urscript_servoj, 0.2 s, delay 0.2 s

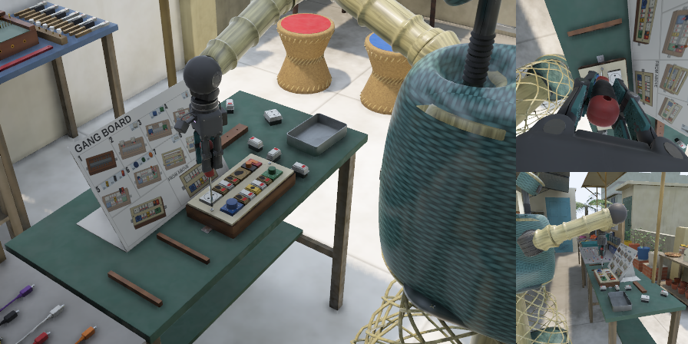R joints 111 22 73 111 -75 -75 -150, 620 73 1011, 0 0 -100, 80 -60 0, 30. Torso joints 641. Base. Camera -111 1146 1905, 39 -71 -59, -88 -47 -2
servoj([1.9356, 0.3915, 1.2715, 1.9395, -1.3014, -1.3118, -2.6105])
rq_move(188)
set_torso([0.641])
set_base([0.000, 0.000, 0.0000])

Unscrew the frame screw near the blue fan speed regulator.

servoj([2.0073, 0.3655, 1.1912, 1.9344, -1.2469, -1.2408, -1.7896])
rq_move(255)
set_base([0.000, 0.000, 0.0003])
